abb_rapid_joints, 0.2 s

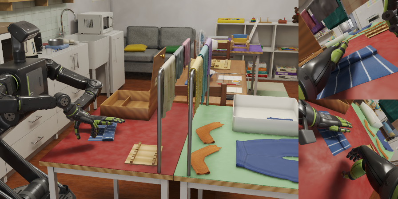R joints 97 66 -102 113 -95 48 -171, 471 -226 834, 0 0 -100, 76 65 0, 50, tips 15 14 125, 21 79 126, 4 80 125, -12 80 122, -27 82 109. L joints 69 8 -101 100 -2 -95 114, 523 -56 772, 55 -10 -83, -82 -21 -53, 30, tips 55 -104 74, 27 -143 97, 4 -154 102, -18 -145 97, -40 -123 85. Torso joints 288. Base. Camera 1137 -1747 1527, -22 93 -30, 97 22 -1
T_ROB_R: MoveAbsJ [97.3,66.2,-101.7,113.3,-94.6,47.6,-171.2], vmax, fine, tool0;
T_ROB_R: g_MoveTo 50.4;
T_ROB_R: Set_thumb [15.3,14.1,124.6];
T_ROB_R: Set_index [21.0,79.3,125.5];
T_ROB_R: Set_middle [4.0,79.6,125.3];
T_ROB_R: Set_ring [-12.4,80.1,121.5];
T_ROB_R: Set_little [-27.0,82.2,109.3];
T_ROB_L: MoveAbsJ [69.3,8.4,-100.6,100.1,-1.7,-94.5,113.7], vmax, fine, tool0;
T_ROB_L: g_MoveTo 29.8;
T_ROB_L: Set_thumb [55.3,-103.7,74.5];
T_ROB_L: Set_index [26.9,-143.4,97.2];
T_ROB_L: Set_middle [4.3,-153.5,101.7];
T_ROB_L: Set_ring [-17.8,-145.1,97.2];
T_ROB_L: Set_little [-39.5,-122.5,85.1];
Set_torso [287.6];
Set_base [0.0,0.0,0.0];

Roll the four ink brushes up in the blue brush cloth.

T_ROB_R: Set_thumb [15.3,13.7,124.6];
T_ROB_R: Set_index [21.0,79.4,125.5];
T_ROB_R: Set_middle [4.0,80.0,125.3];
T_ROB_R: Set_ring [-12.5,80.4,121.5];
T_ROB_R: Set_little [-27.1,82.9,109.4];
T_ROB_L: MoveAbsJ [69.0,8.7,-101.3,100.2,-2.8,-94.0,114.3], vmax, fine, tool0;
T_ROB_L: g_MoveTo 29.9;
T_ROB_L: Set_thumb [55.6,-103.5,74.5];
T_ROB_L: Set_index [27.0,-143.4,97.1];
T_ROB_L: Set_middle [4.5,-153.0,101.5];
T_ROB_L: Set_ring [-17.9,-144.4,97.9];
